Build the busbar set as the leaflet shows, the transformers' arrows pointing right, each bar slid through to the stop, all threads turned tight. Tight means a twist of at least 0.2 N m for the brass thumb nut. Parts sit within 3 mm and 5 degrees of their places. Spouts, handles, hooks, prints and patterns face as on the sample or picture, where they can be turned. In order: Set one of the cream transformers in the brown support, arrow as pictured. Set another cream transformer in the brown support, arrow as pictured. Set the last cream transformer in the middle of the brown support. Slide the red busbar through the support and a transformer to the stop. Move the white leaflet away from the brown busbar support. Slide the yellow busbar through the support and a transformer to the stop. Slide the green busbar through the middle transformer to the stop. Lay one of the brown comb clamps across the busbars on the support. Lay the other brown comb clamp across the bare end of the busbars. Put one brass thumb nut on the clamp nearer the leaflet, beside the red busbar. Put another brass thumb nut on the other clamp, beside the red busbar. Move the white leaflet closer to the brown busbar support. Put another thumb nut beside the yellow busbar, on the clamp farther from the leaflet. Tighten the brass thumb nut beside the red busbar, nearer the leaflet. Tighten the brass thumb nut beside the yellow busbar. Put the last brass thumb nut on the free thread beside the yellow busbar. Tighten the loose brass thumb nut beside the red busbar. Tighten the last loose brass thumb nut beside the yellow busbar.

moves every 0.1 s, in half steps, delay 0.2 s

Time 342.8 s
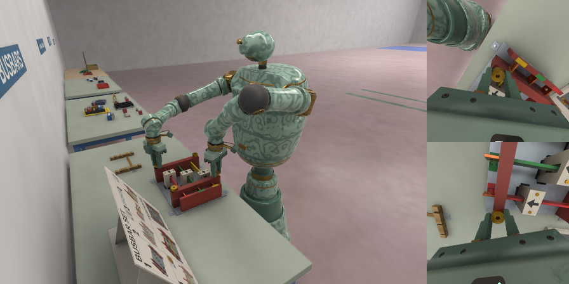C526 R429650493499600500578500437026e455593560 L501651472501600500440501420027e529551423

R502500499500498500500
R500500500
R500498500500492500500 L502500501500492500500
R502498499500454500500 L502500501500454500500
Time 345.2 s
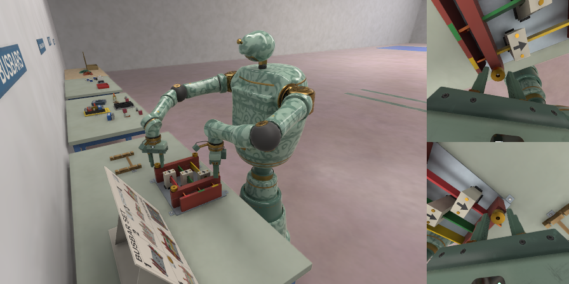C526 R429650493499600500400499492038e452577559 L501651472501600500490500600039e539579413

R502500499499392498500 L502500499500392500500
R502498501500390500500 L501500502500392500500
R500498500500390500500 L501500502500392500500
R500498500500392500500 L500500500498392501500
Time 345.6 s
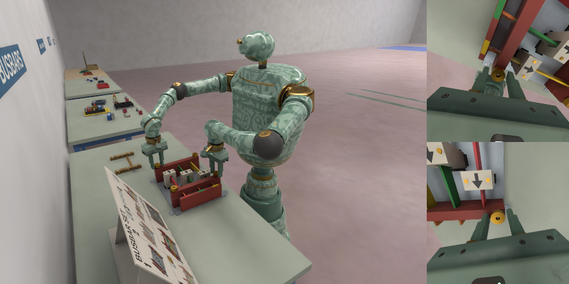C526 R429650493500600500439500421038e452575558 L501651472501600501420500560039e541587413

R500498500500392500500 L500500500498394501500
R501498502500392500500 L501498502500392500500
R501500502500400500500 L502498501500398500500
R502500501500438500500 L502500499500438500500
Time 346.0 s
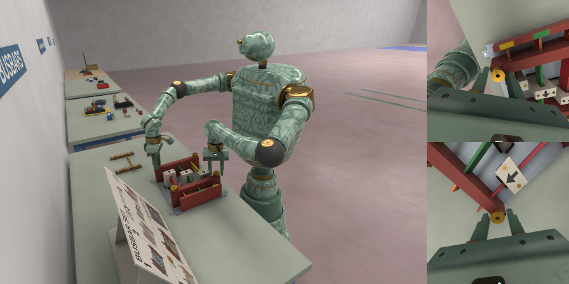C526 R428650493500600500517500402038e452573558 L500651473500600500402500481039e544595414

R502498499500478500500 L500500500500480500500
hold
R500500500500500500483 L501498502500502500483
hold
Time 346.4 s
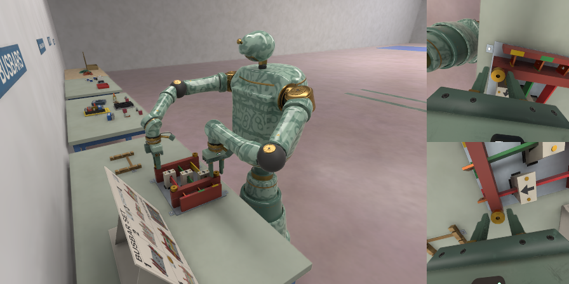C526 R429650493500600500544500410038e452572557 L500651472500600501411501454039e544597415

hold
L502500499500500500500
R501500502500508500500 L502500499500508500500
R501500502500548500490 L502500499500546500500
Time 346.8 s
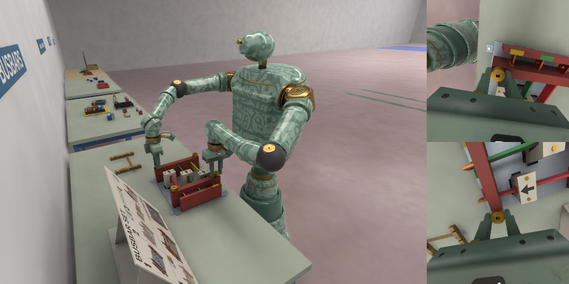C526 R428650493500600500544500410028e452572557 L500651472500600501411500455028e544597415

R501500502500588500500 L502500499500586500490
R501500502500604500500e499512502 L502500499500606500500
R500500500500608500500 L502500499500610500500
R500500500500608500500 L502500499500610500500
